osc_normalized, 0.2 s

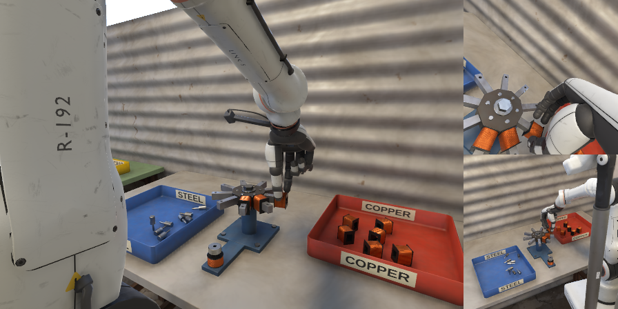R 592 135 155, 0 0 -100, 94 34 0, 35, tips 21 38 177, 34 95 178, 9 95 178, -14 57 94, -31 56 84. Base. Camera 33 -207 414, 71 66 -24, 67 -74 -3

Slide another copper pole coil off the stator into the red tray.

[0.003, -0.002, -0.038, 0.000, 0.000, 0.000, 0.49, 0.000, 0.000, 0.000, 0.000, 0.000, 0.000, 0.000, 0.000, 0.000, 0.000, 0.000, 0.000, 0.000, 0.000, 0.000, 0.000, 0.000, 0.000]
